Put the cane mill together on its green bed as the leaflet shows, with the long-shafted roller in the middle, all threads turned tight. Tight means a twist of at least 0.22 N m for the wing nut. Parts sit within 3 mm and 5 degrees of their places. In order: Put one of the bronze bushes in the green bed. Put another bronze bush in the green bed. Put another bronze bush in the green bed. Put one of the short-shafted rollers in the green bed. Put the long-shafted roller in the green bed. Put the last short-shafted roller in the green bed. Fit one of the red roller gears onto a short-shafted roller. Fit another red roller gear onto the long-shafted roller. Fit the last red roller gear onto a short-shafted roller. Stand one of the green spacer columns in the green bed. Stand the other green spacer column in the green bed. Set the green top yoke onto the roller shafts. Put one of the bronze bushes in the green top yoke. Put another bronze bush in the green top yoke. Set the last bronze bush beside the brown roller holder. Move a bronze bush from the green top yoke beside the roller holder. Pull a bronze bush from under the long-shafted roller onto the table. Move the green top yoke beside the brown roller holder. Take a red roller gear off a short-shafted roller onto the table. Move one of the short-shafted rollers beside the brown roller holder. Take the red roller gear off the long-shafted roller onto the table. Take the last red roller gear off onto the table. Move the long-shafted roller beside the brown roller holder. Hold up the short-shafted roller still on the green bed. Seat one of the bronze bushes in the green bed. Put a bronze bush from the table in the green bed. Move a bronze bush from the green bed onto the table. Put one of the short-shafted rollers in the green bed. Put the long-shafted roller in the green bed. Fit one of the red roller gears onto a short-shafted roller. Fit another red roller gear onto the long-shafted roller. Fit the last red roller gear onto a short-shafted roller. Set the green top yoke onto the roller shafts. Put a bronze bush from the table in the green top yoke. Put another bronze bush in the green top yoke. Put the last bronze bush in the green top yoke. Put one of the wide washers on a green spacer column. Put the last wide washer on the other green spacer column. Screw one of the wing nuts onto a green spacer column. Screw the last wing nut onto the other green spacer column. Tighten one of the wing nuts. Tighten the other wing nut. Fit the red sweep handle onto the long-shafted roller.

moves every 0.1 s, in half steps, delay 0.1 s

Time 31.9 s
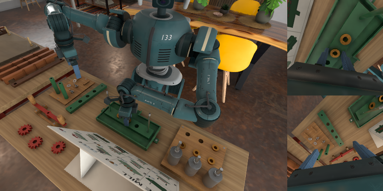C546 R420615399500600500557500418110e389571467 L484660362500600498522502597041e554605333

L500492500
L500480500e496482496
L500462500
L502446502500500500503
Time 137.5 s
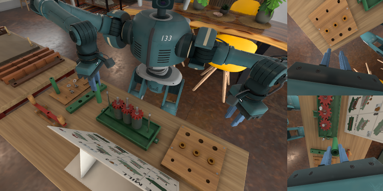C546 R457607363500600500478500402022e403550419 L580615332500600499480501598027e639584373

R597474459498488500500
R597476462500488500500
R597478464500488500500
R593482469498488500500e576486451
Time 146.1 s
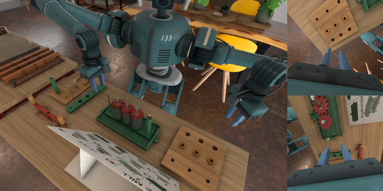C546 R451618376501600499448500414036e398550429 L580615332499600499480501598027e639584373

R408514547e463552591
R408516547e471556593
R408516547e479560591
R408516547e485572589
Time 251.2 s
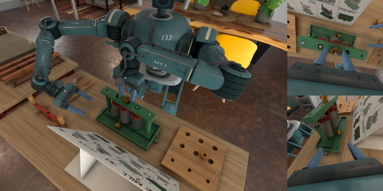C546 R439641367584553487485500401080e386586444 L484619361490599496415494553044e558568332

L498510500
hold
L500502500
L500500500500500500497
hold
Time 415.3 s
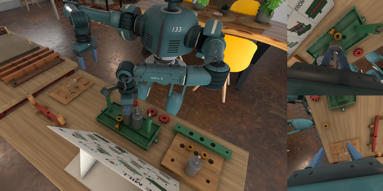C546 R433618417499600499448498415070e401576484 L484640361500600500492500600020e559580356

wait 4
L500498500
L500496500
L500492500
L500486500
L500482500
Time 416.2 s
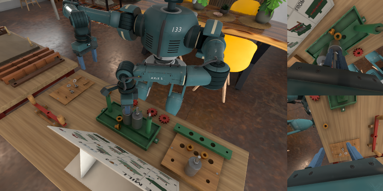C546 R433618416499600499448498415070e401576484 L484640361500600500492500600016e559580356

L498480500
L500480502
L500474502
L500476500
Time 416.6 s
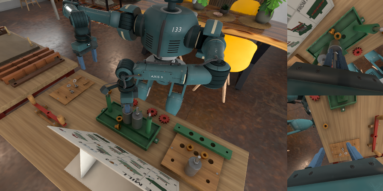C546 R433618416499600499448498415070e401576484 L484637361500600500492500600016e559579356

L500482500
L500488500
hold
hold
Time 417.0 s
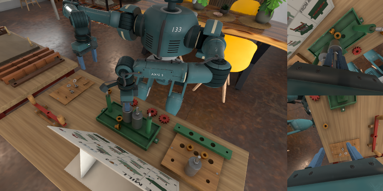C546 R433618416499600499448498415070e401576484 L484635361500600500492500600016e559578356

hold
L500480502
L500468502
L500452502e496470504
L500444500e500470504
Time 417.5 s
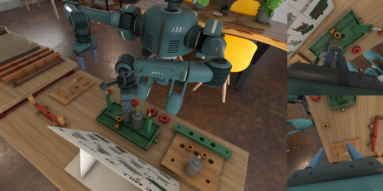C546 R433618416499600499448498415070e401576484 L484632361500600500492500600016e559577356

L500442496498502500500e496468506
L500444494
L498444490
L497444486
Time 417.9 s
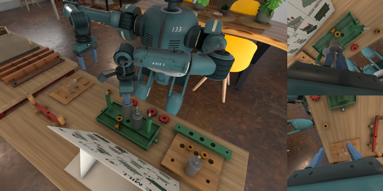C546 R433618416499600499448499415070e401576484 L484622360500600499493501600016e559571357

L497450480500502500500
L497454476
L497460472500504500500
L499464468
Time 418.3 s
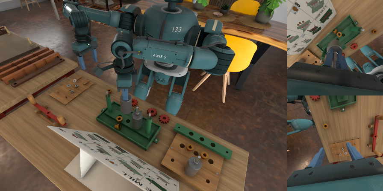C546 R433618416499600499448498415070e401576484 L483612356501600500494500600016e558567359

L503468464500504502500
L505474462500504502500
L506480458498504500500
L508486456498506500500
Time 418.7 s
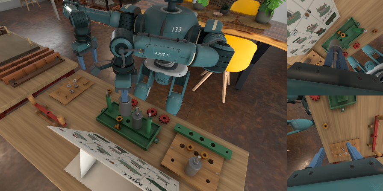C546 R433618416499600499448498415070e401576484 L483606348500600500497500600016e557565359

L512490454500506500500e502494502
L516496453500506500500e504498500
L520500455498506500500e506504496
L524504455500506500500e512504496
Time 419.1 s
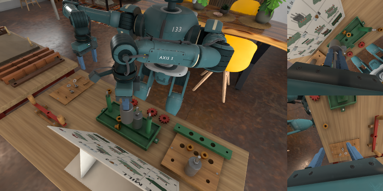C546 R433618416499600499448498415070e401575484 L485606338500600500501500600016e557565360

L528508457500506500500
L534512457498506500500
L537514463500506500500
L541516465500506500500
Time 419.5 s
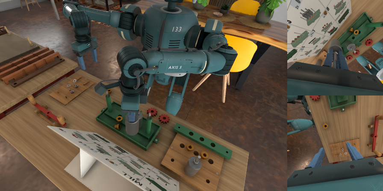C546 R433618416499600499448498415070e401575484 L491609329500600499506501600016e560567358

L543518468500506500500
L547520470500506500500
L551522476500508500500
L553524480500508500500e550510490
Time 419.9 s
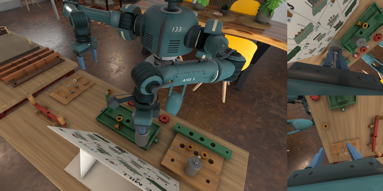C546 R433618416499600499448498415070e401575484 L501615321500600499510501599016e568571355

L555524484500506500500e554510492
L558526488500506498500e554512494
L560530494500506498500e558514496
L558530496500506500500e558516498
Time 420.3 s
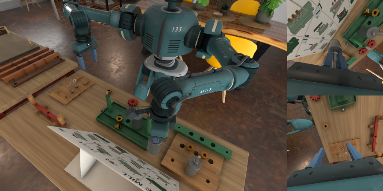C546 R433618416499600499448498415070e401575484 L513622317500600499516500599016e579574353

L550528500500506500500e552516500
L540526505e544514502
L526522505500502500500e528512501
L518520503e518508501
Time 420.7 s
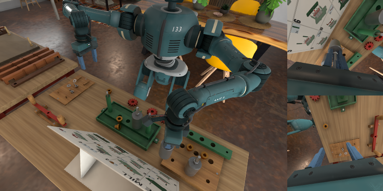C546 R433618416499600499448498415070e401575484 L524630317500600499520501598016e590578353

L508512502e510502502
L504502502
L500494502
hold
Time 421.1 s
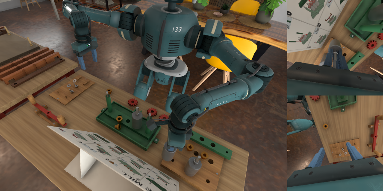C546 R433618416499600499448499415070e401576484 L526634317500600500520500598016e593580353

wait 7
L498490502
hold
hold
L500492502
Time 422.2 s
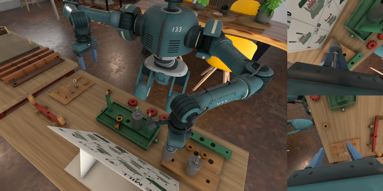C546 R433618416499600499448498415070e401576484 L526634317500600500520500598016e593580353

hold
L502492502
L508494500498502500500
L514496499
L520498497
L524498497
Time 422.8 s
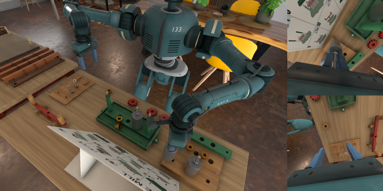C546 R433618416499600499448498415070e401576484 L528635317500600499521501598016e595580353

L524498497
L520498497
L512498498
L504498500
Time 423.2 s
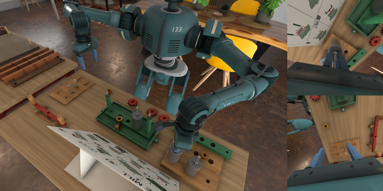C546 R433618416499600499448498415070e401576484 L532636316500600499521501598016e598581354

L500498502
hold
hold
hold
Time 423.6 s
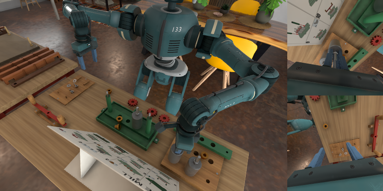C546 R433618416499600499448498415070e401576484 L533637316500600499521501598016e599582354

hold
L500496500
L500500500
L500504502
L500502502
L500502502500498500500
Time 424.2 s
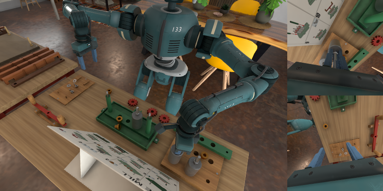C546 R433618416499600499448498415070e401576484 L533639316500600499521501598016e599583354

L500502500
L500502500
L498502502
L500502502
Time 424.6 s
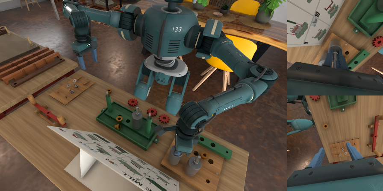C546 R433618416499600499448498415070e401576484 L533641316500600499520501598016e599583354

L500504502
L500502500
L500502502
L500506502
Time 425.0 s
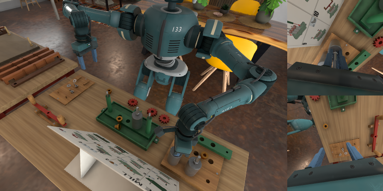C546 R433618416499600499448498415070e401576484 L533643316500600499520501598016e599584354

L500508502
L500494500
hold
hold
hold
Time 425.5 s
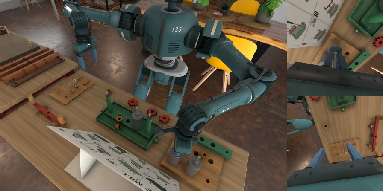C546 R433618416499600499448499415070e401576484 L533643316500600499520501598016e599584354

hold
hold
L500500502500500500511
hold
hold
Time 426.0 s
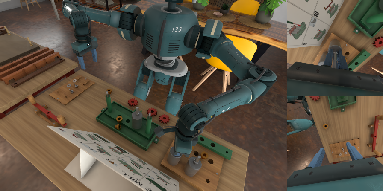C546 R433618417499600499448498415070e401576484 L533642316500600499520501598021e599584354

hold
L500500500
L500490500
L500474500
L500454500
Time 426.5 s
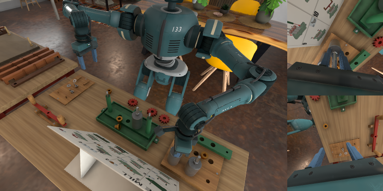C546 R433618417499600499448498415070e401576484 L533642316500600499520501598027e599584354

L500436500
L500428500
L500432502
L496446504
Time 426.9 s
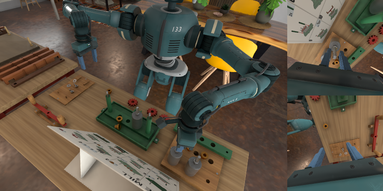C546 R433618417499600499448498415070e401576484 L533629316500600499520501598027e599579354

L490462508e494476502
L481474519500502500500
L469482533500504500503
L454490548500506500500
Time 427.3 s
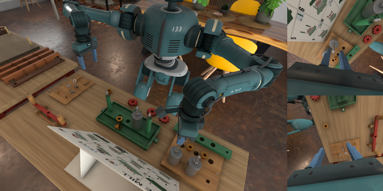C546 R433618416499600499448498415070e401575484 L531620318500600499521501598027e597574354

L440492560500506500500
L430496569500506500500
L425500575500506500500e450490498
L425504577500508500500
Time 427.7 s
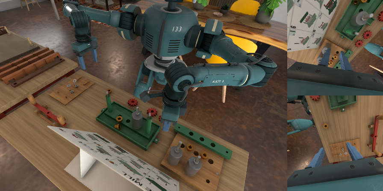C546 R433618417499600499448498415070e401575484 L519618330500600498525501597030e590574353

L425506575500508500500
L428508571500508500500
L436510564502506500500
L452512550502504500500
